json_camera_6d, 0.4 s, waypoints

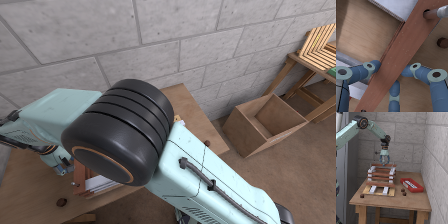R -357 191 535, 1 59 81, -94 29 -19, 32, tips 0 -29 146, 16 14 143, -16 15 143. Base. Head -13 53. Camera 681, 0 -61 -80
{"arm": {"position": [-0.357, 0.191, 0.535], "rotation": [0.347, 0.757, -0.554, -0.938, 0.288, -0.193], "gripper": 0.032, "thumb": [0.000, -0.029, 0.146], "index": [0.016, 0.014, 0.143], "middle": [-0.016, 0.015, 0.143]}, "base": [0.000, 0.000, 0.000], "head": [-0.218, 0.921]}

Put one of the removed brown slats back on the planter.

{"arm": {"position": [-0.356, 0.194, 0.539], "rotation": [0.345, 0.757, -0.554, -0.939, 0.286, -0.193], "gripper": 0.017, "thumb": [0.000, -0.018, 0.142], "index": [0.014, 0.006, 0.142], "middle": [-0.014, 0.007, 0.142]}, "base": [0.000, 0.000, 0.000], "head": [-0.219, 0.920]}
